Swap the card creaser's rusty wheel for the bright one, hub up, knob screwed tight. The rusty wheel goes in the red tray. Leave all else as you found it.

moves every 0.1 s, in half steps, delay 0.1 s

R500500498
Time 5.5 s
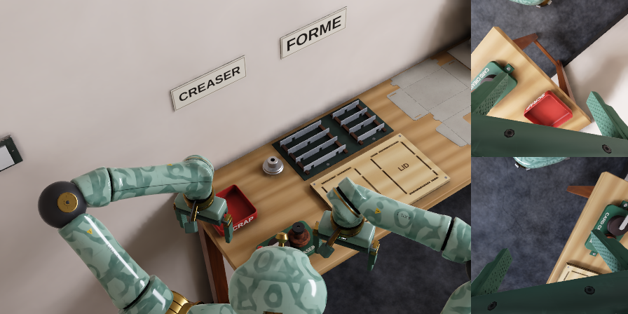C549 R531821448500600501408500540110e594774411 L452830475499600501408499540110e392753442

B501499502
L500498498 B502496505
B505492511
R502498500 B508488517
B511484523
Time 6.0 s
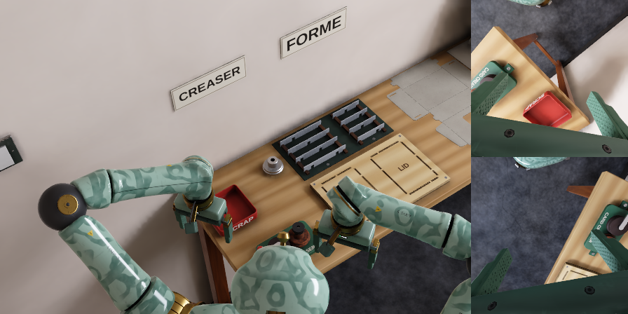C549 R532821449500600501407500537110e596774415 L452830474499600501407499537110e393753440

B513480528
B515476533
B517473538
B520470543
B522467547
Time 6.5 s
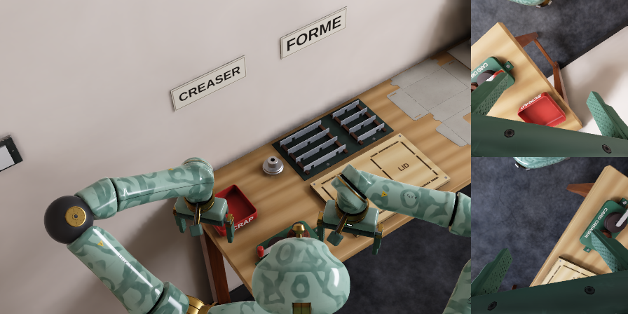C549 R535821457500600501404500527110e601774427 L453830473499600501404499527110e397753433

B524464551
B526463553
B528460557
B528459559
B529457561
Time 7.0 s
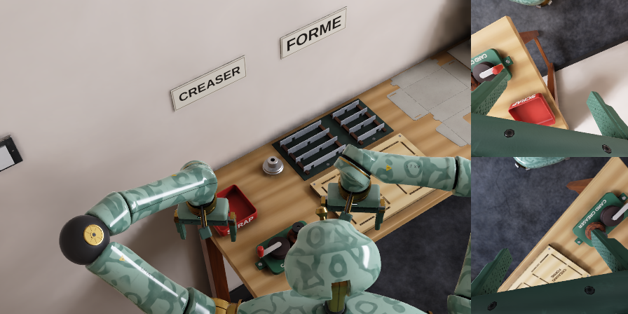C549 R537821471500600500400500507110e608774454 L454830471499600500400499508110e406753421

B530457562
B530456563
B530456563
B530457562
B530458561
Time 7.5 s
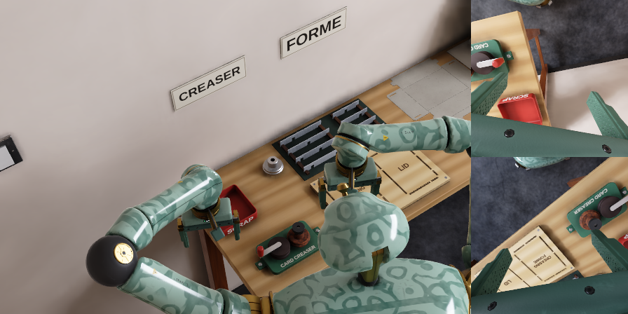C549 R537821489500600500402500482110e610774493 L456830468499600500402499483110e424753407

B529459560
B528459558
B526461555
B525463553
B523466549
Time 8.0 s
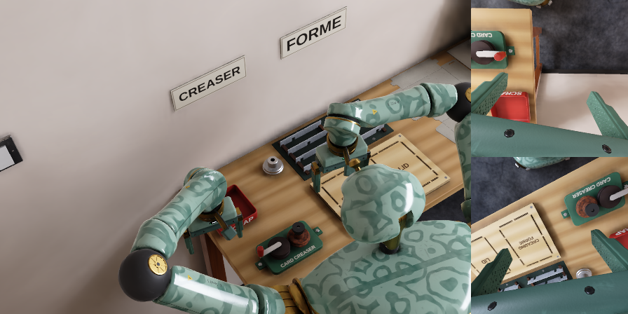C549 R534821502500600500407500464110e605774518 L458830466499600500407499464110e436753401

B521468545
B519471541
B517475536
B515478531
B512482526
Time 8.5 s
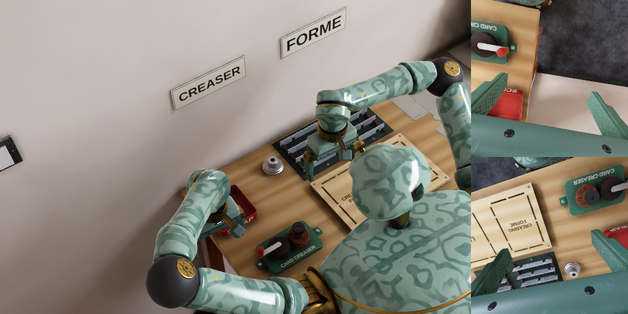C549 R528821513500600500414500449110e595774542 L460830465499600500414499450110e451753397

B509485520
B506489514
B504493509
hold
hold
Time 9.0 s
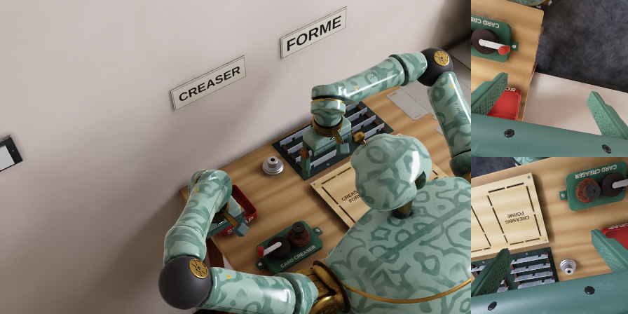C549 R527821516500600500416500445110e592774548 L460830465499600500416499446110e455753397

hold
hold
hold
hold
hold
R499502496500548500500 L477490514514494507500
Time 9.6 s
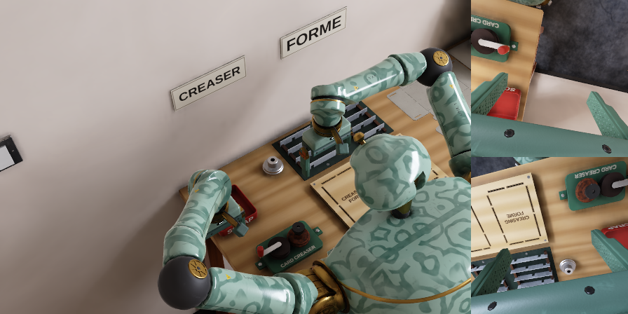C549 R527821516500600500416500445110e592774548 L460830465499600500416499446110e455753397

R496506493500596500496 L446478532530490515495
R491510488502616500500 L415460547551486525500
R488512484502618500497 L392442557566484534497e479566423
R488514482500618500500 L384420557577486537500e472594416
R488516482500614500496 L391406551577492537495e466616428
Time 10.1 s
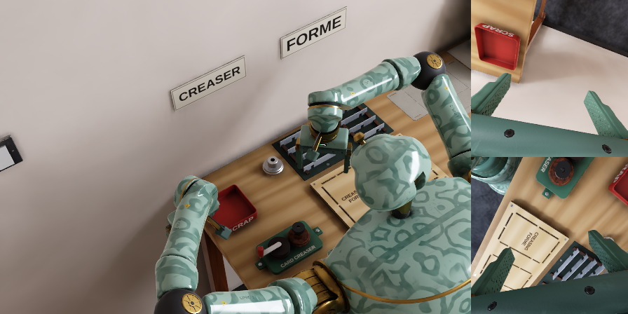C549 R525823513500600501404500528103e589777548 L441820475477590536422505438102e452761385

R488516484500594500500 L419408538565498532500
R490514486500572500500e480528503 L445420521554504526500
R493510489500560500500 L461424516547506526500e482602478
R493512487500560500496 L467422516545510526495e506546472
R490512486502568500500 L480412513549518531500e532494453
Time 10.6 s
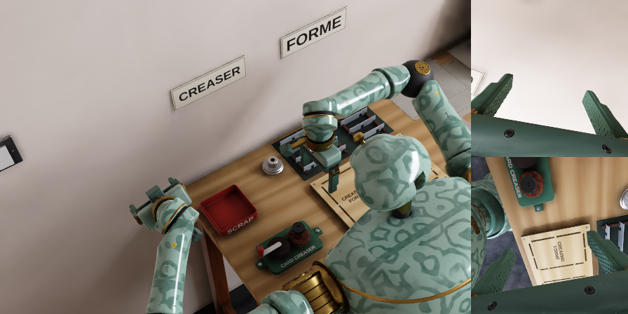C549 R522828509500600500454500589095e582784549 L422797483459548577417515446092e446791371

R490514484502578500500 L495400505556528536500
R490514484500576500497 L508404498554532536494
R491512488500558500500 L519434493538528530500e524506470
R494510491500544500500 L530462495524524523500e516506480
R494506493500536500500 L534474496517522519500e513500485
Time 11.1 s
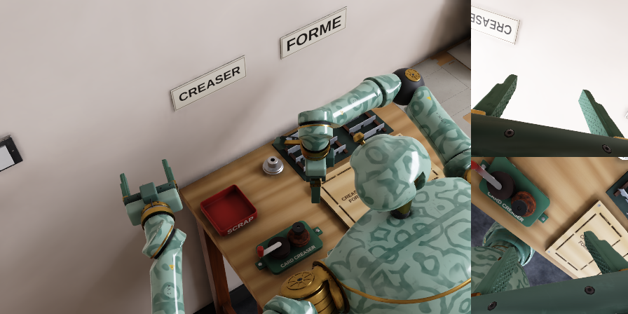C549 R519831506501600500511500599092e577789548 L424778483473505596404505473086e454790361

R496506493500536502500 L531476493517522519500e504518491
R496506491500534500500 L527476492517522519500e491548498
R494506491502534500496 L527476493517522519494
R494508491502538500500 L540488495513526521500
R494508491500544500500 L554502493508530525500
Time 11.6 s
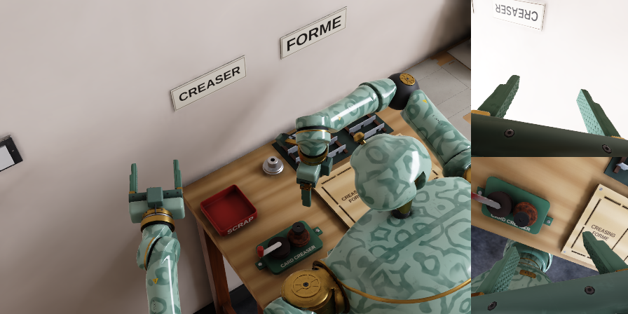C549 R518833504500600500539499592088e575792547 L432773482492491599401492491080e453799360

R494508491500548500500 L564510493505534528500
R493508489500550500500 L566514490505536528500
R493510489500550500496 L567518488503538530496
R491512488500558500500e482528494 L570534485497540532500
R490514486502568500500e480534493 L576554482492544535500
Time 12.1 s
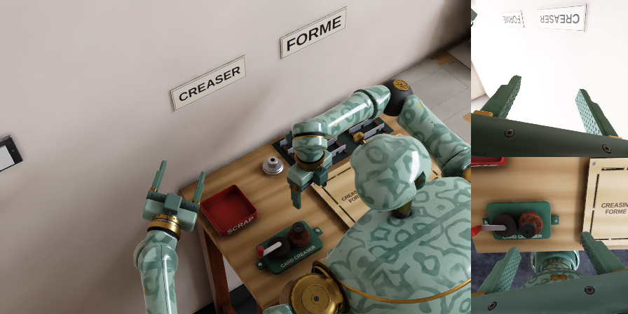C549 R516835502500600500575500566084e572796546 L448777480527490596408467522076e451811363

R490516484502576500496 L575570480487546538495
R488516482500590500500 L576598473474550547500e482542537
R487518480500606502500e478526487 L572628466462552556495e483514531
R487518480502614500500e483512488 L541648457449548562500e482474521
R488516482502618500496e483508488 L508656447436542567495e480434513
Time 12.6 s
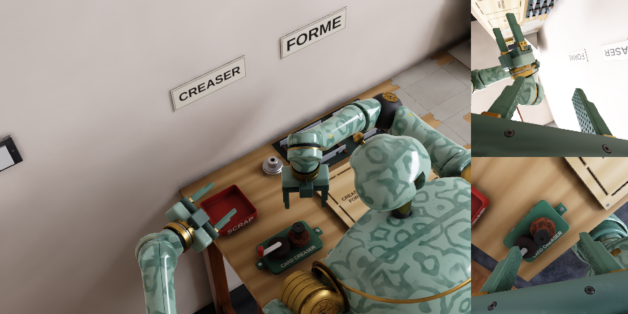C549 R513840497500600500600500490080e566805543 L467802474561528574445448565066e447821370

R488514484500618500500e487508491 L465648441424526570500e479418515
R491512488500616502500e488512493 L433630436419510573495e477424526
R494508491502618500500e487524491 L404596435419492575500
R496506493500616500500 L388562435426476576500
R497502495500580500500 L397526447444470565500
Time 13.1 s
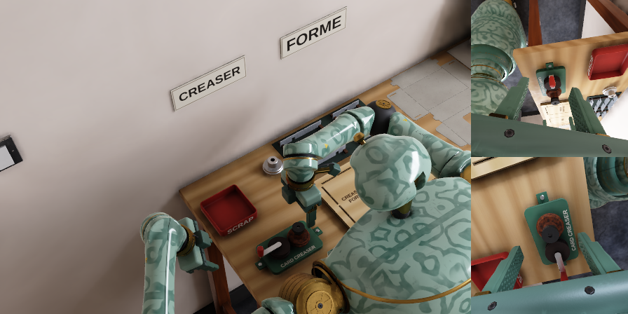C549 R510843494500600500530500405076e562810540 L450835456524596517474489596056e441803377

R501500498500534500500 L423504461460472549500
L456496478478480528500
R502500500 L482496492493490512497
L496498499499496504497
hold
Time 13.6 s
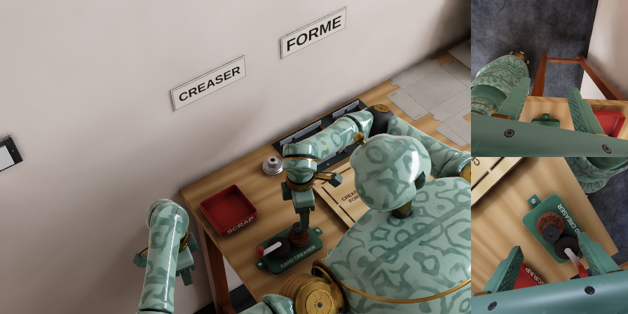C549 R510843493500600500515500401076e562811539 L439835450500600500462500592053e440800380

hold
hold
R496524499500494500484
R493548498500486500474
R493560498500482500500
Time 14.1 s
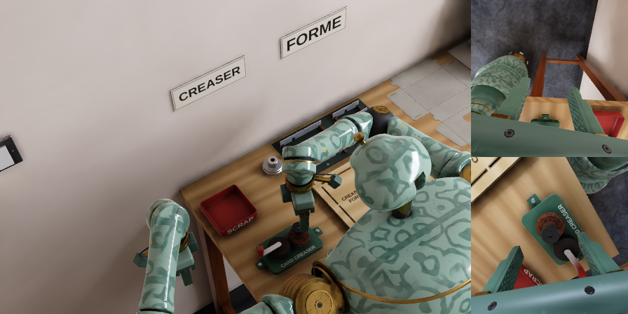C549 R509848493500600500520500402050e562814539 L439835450500600500462500592053e440800380

R495556497500484500500
R498548499500484502500
R500538500500476502460
R500522500500442500460
R502512500500404500490
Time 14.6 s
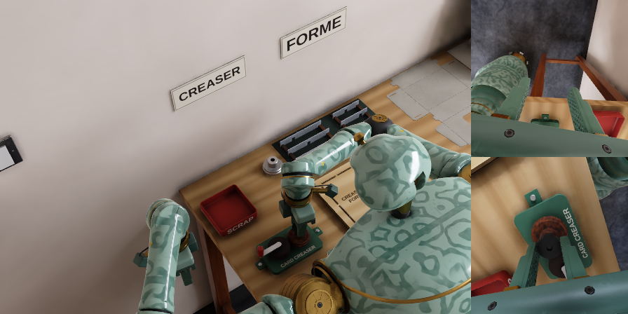C549 R509858493500600500538500407030e563820539 L439835450500600500462500592053e440800380

R502510500500384498490
R502510500500378498490
R500510500500378500500
R500510500500378500500
R500510500500378500500e500476502
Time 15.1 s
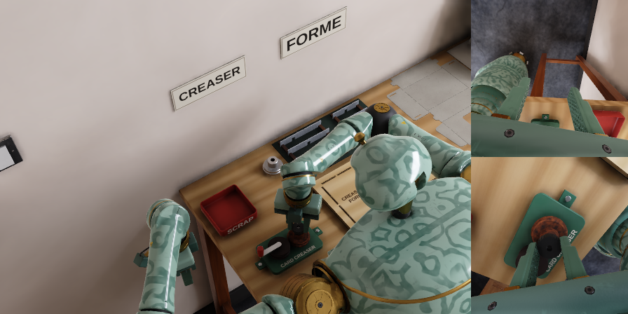C549 R509858493500600500599500486030e563811541 L439835450500600500462500592053e440800380

R500510500500378500500
R500510500500380500500
R500510500500380500500
R500510500500378500500
R500510500500378500500
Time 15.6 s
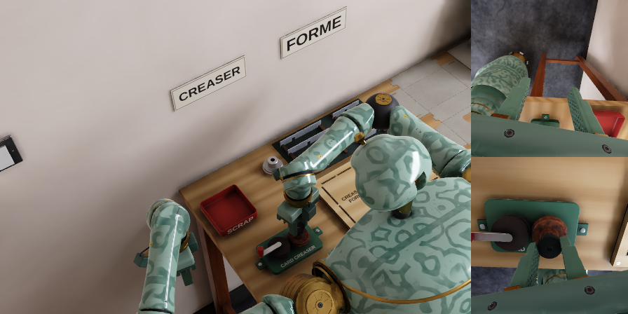C549 R509858493500600500549500587030e564800541 L439835450500600500462500592053e440800380

R500510500500378498500
R500510500500380498500
R500510500500378500500e500486498
R500510500498380500500
R500510500498378499500
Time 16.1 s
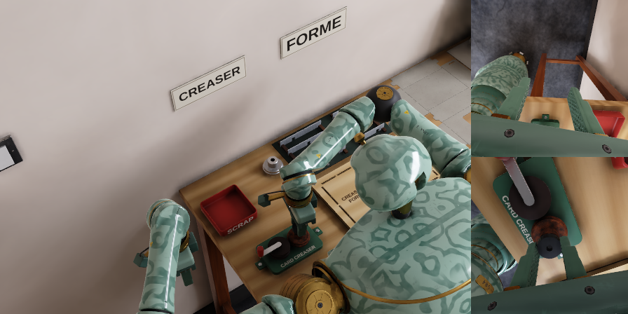C549 R509858493500600500445500584030e564794540 L439835450500600500462500592053e440800380

R500508500500378500500
R500508500500380500500
R500508500500380500500
R500508500500378500500
R500508500500378498500
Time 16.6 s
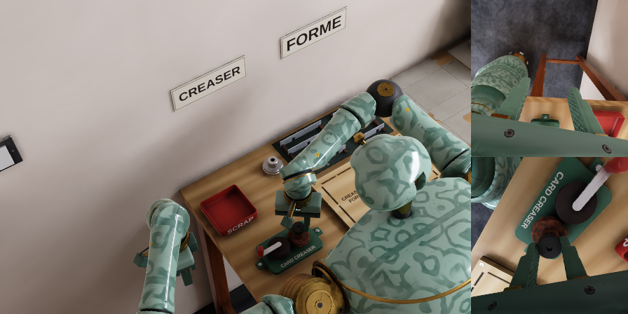C549 R509858493500600500400500491030e564787538 L439835450500600500462500592053e440800380

R500508500500378498500
R500508500498380500500
R500508500500378500500
R500508500500394500512
R500508500500476500500
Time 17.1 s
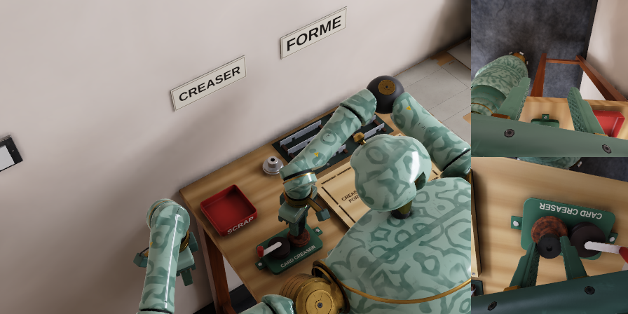C549 R509859493500600500459500409042e563784537 L439835450500600500462500592053e440800380

R500502498500564500500e499516504
R501498498500610500500
R502498500500620500500
R500500502500620500500
R500500500502620500500
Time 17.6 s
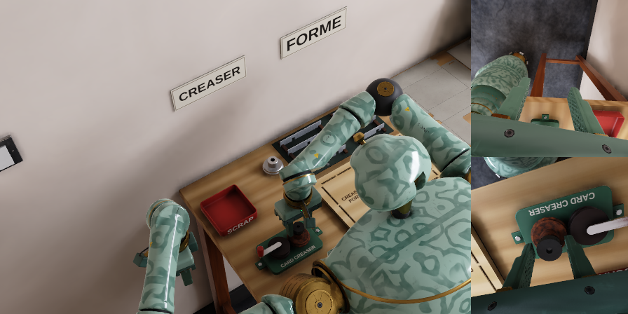C549 R509859493500600500409500460042e563787538 L439835450500600500462500592053e440800380

R502500500502620500500
R501500498500622500500
R500500500500622500500e502526508
R500500500500622500500
R500500500502620500500
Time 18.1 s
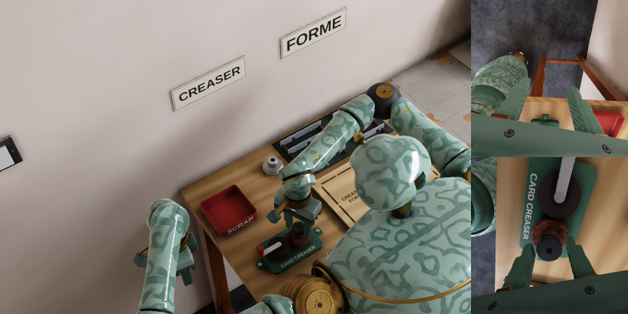C549 R509859493500600500422500563042e563792539 L439835450500600500462500592053e440800380

R502498500502618500500
R502500500502618500500
R502500500502622501500e501534506
R500500500502620501500
R500500498500620500500
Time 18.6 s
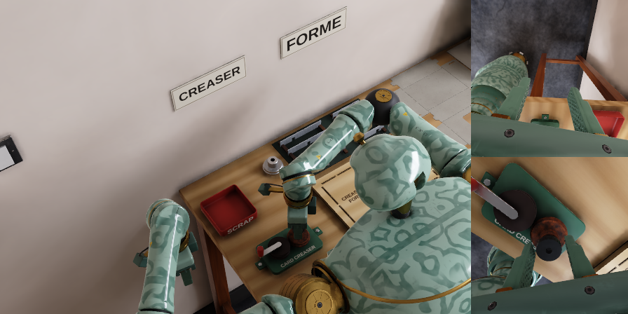C549 R509859493500600500519500598042e564798541 L439835450500600500462500592053e440800380

R501500498500620500500
R502500500502620500500
R500500500502620500500
R501500498500620500500
R501500498500620500500
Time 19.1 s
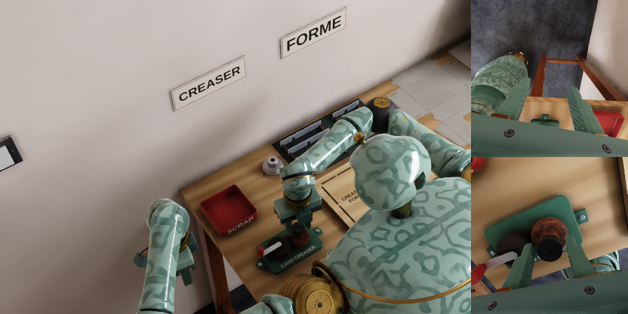C549 R509859493500600500596500527042e563806541 L439835450500600500462500592053e440800380

R502500500502618500500
R500500500502620500500e499540494
R500500500500620500500
R502500500500620500500
R502500500502612500500
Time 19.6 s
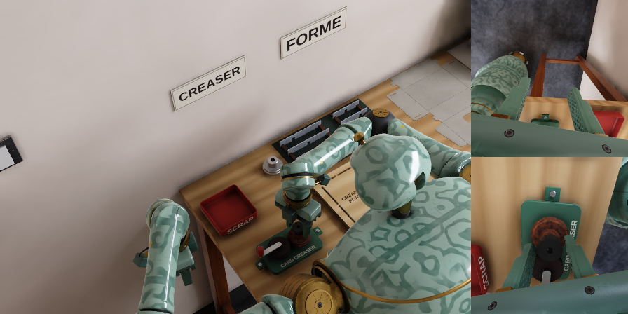C549 R509859493500600500569500428042e563815540 L439835450500600500462500592053e440800380

R501500498502570500500
R500500498500528500500
hold
hold
R502498500500450500460
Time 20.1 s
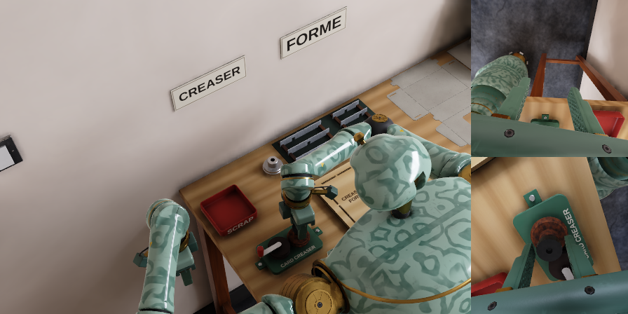C549 R509859493500600500533500406042e563820539 L439835450500600500462500592053e440800380

R502498500500402500460
R500498500500382500463
R500498500500380500500
R500498500498380500500e501470506
R500498500498380500500
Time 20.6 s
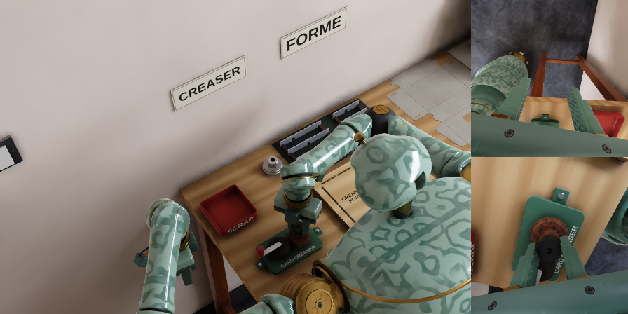C549 R509859493500600500594500465030e563812540 L439835450500600500462500592053e440800380

R500498500500378500500
R500498500500378500500
R500498500500380500500
R500498500500380500500
R500498500498380500500
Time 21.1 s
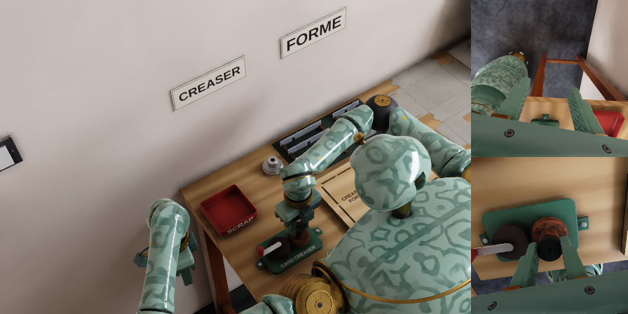C549 R509859493500600500574500567030e563804541 L439835450500600500462500592053e440800380

R500498500498380500500
R500498500500380500500e499476496
R500498500500380500500
R500498500498380500500
R500498500500380500500
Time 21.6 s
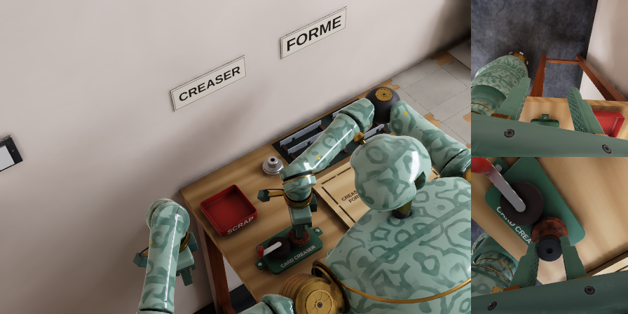C549 R509859493500600500475500597030e564796540 L439835450500600500462500592053e440800380

R500498500500380498500
R500498500498378499500
R500498500498380500500
R500496500500380500500
R500496500500380498500
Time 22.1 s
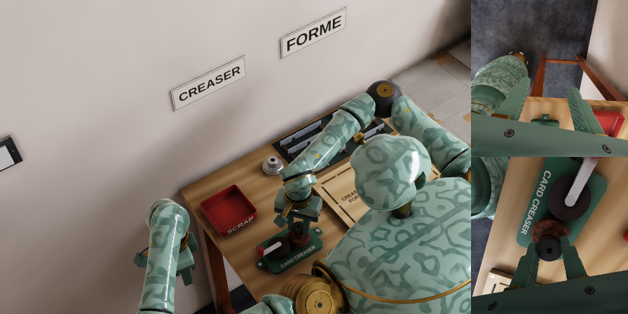C549 R509859493500600500401500511030e563788538 L439835450500600500462500592053e440800380

R500496500500380498500e499488496
R500496500500380500500
R500496500500380500500
R500496500500380498500
R500496500500394498512
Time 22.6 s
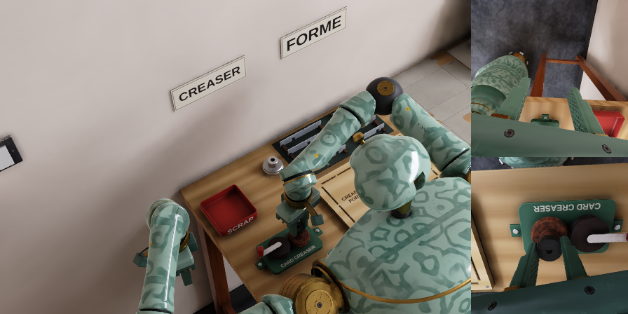C549 R509859493500600500435500424030e563786538 L439835450500600500462500592053e440800380

R500496500500476500500
R502498500500566500500
R502500500500612500500
R500500500500620500500
R500500500502620500500
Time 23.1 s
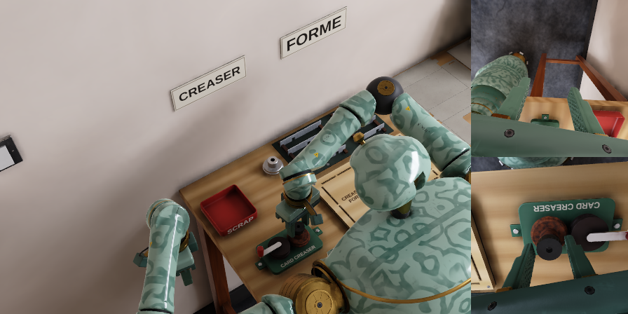C549 R508859493500600500414500450042e563786538 L439835450500600500462500592053e440800380

R502500500502620500500e499522506
R501500498500620500500
R502500500500620500500
R500500500500620500500
R500500500502620500500
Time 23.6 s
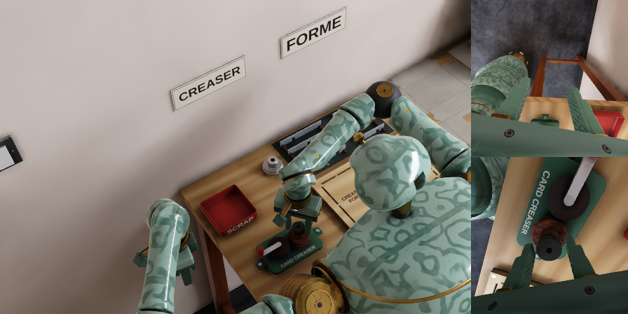C549 R509859493500600500416500554042e563791539 L439835450500600500462500592053e440800380

R500500500502620500500
R501498498500620500500
R502498500500620502500e501530506
R502500500502620501500
R502500500502620500500
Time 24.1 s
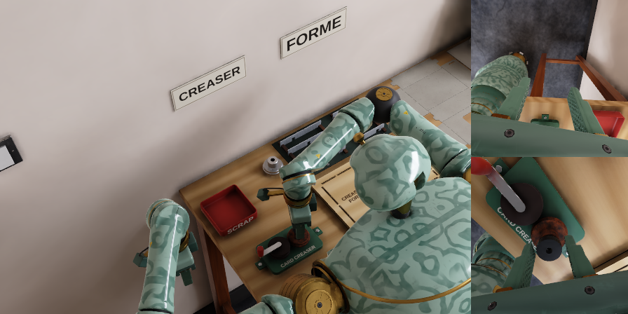C549 R509859493500600500509500600042e564797541 L439835450500600500462500592053e440800380

R500500498500620500500
R500500500500620500500
R502500500502620500500
R502500500502620500500e498534499
R501498498502620500500
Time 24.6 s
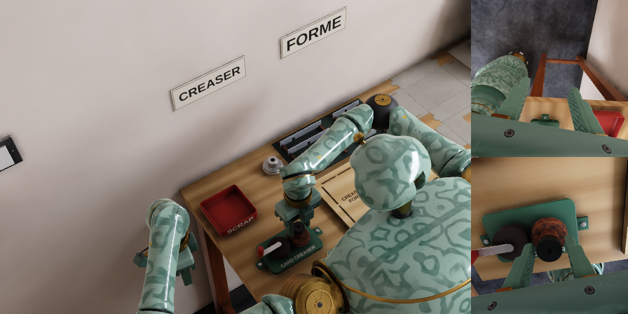C549 R509859493500600500588500548042e564803541 L439835450500600500462500592053e440800380

R501500498500620500500
R500500500500618500500
R500500500502620500500
R501500498502622500500
R501500498502620500500e498542492
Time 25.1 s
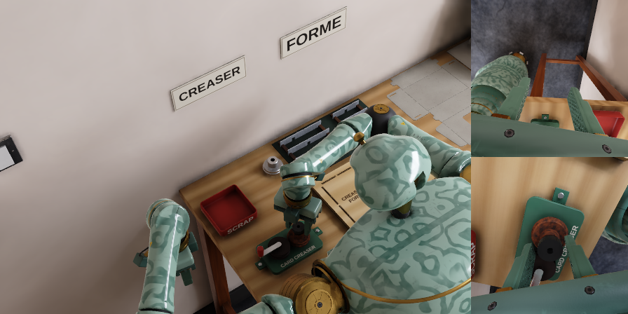C549 R509859493500600500577500436042e563813540 L439835450500600500462500592053e440800380

R502500500500612500500
R500500500500572500500
hold
hold
hold
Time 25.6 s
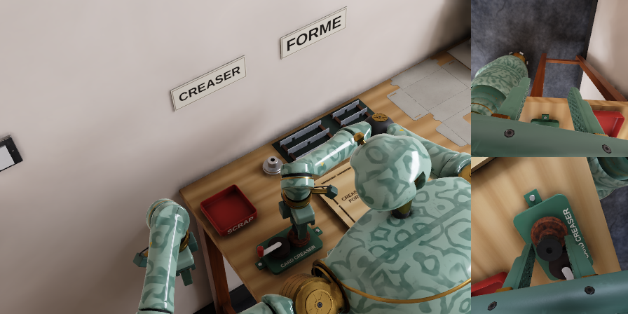C549 R508859493500600500533500406042e563819539 L439835450500600500462500592053e440800380

R502498500500452500460
R502498500500404500460
R500498500498380500460
R500498500498380500490
R500498500500378500490
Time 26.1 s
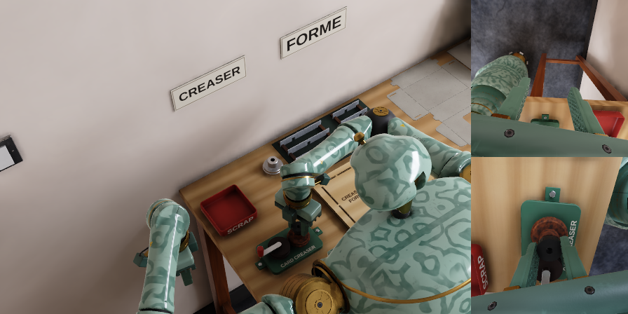C549 R509859493500600500589500455030e563812540 L439835450500600500462500592053e440800380

R500498500500380500490
R500498500498380500500
R500498500500380500500
R500498500500380500500e500472500
R500498500500380500500
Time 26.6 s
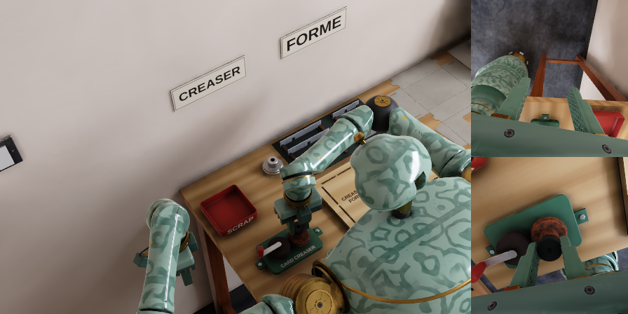C549 R509859493500600500581500558030e563803541 L439835450500600500462500592053e440800380

R500498500500380500500
R500498500498378500500
R500498500498378500500
R500498500500380500500
R500498500500380500500
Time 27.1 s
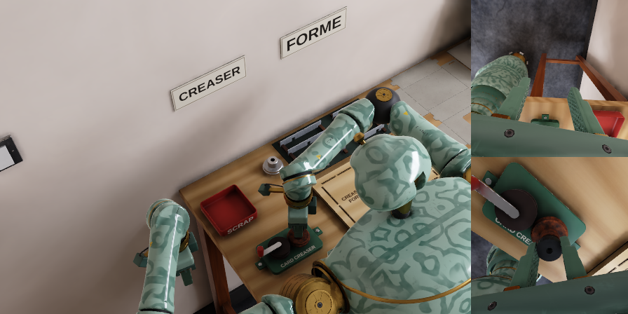C549 R509859493500600500496500600030e564797540 L439835450500600500462500592053e440800380

R500498500498380500500
R500498500498380500500
R500498500500380498500e499484496
R500498500500380498500
R500496500498380499500
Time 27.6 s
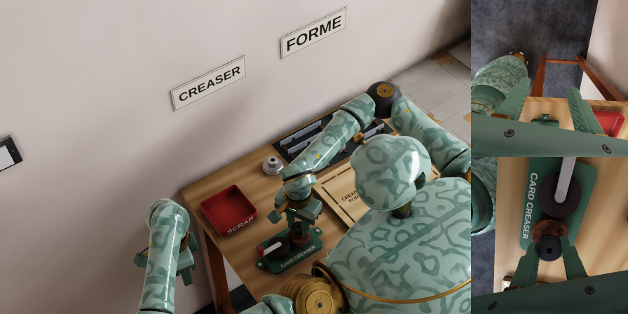C549 R509859493500600501410499543030e563790539 L439835450500600500462500592053e440800380

R500496500498380499500
R500496500500378498500
R500496500500378500500
R500496500500380500500
R500496500500380500500
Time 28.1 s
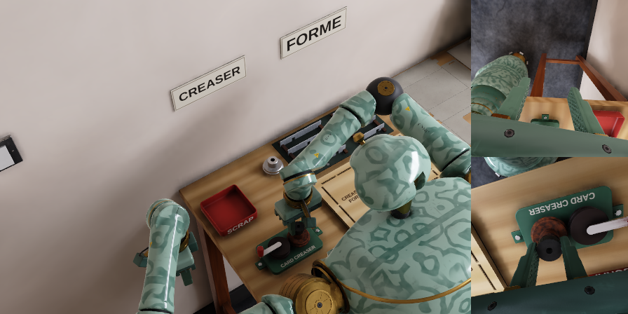C549 R509859493500600500420500440030e563786538 L439835450500600500462500592053e440800380

R500496500500394500512
R500496500500476500500
R500498500500564498500
R502500500500612500500
R501500498502620500500e499520506
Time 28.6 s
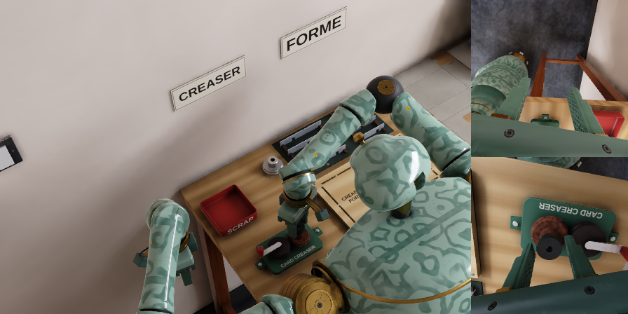C549 R509859493500600500427500432042e563784537 L439835450500600500462500592053e440800380

R502500500502620500500
R502500500500620500500
R500500500500622500500
R500500500500620500500
R502498500500620500500
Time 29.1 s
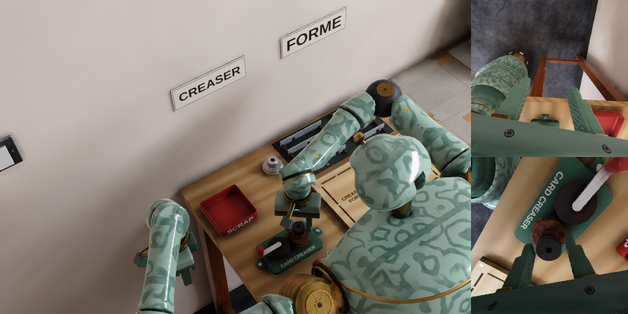C549 R509859493500600500406500534042e563789539 L439835450500600500462500592053e440800380

R502498500502620501500
R502500500502620500500
R500500498502620500500e499528504
R500500498500620500500
R502500500500620500500
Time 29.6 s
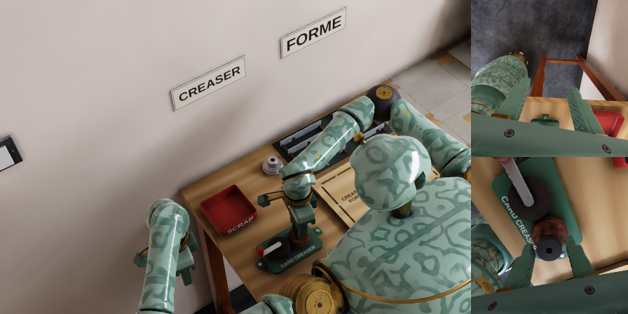C549 R509859493500600500486500599042e563795540 L439835450500600500462500592053e440800380

R502500500502622500500
R500500500502620500500
R500500498502620500500
R502500500502620500500
R502498500502618500500e500536502
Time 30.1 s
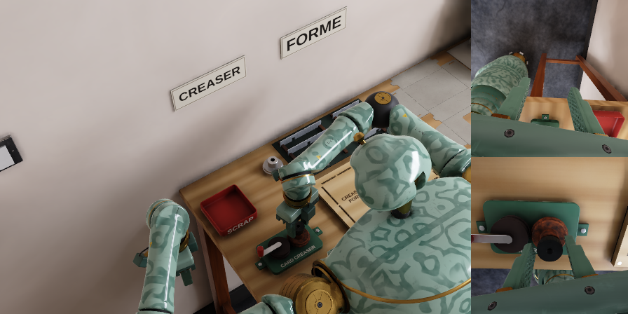C549 R509859493500600500582500558042e563802541 L439835450500600500462500592053e440800380

R500498500502620501500
R500500500500620500500
R501500498500622500500
R501500498502620500500
R501500498502618500500
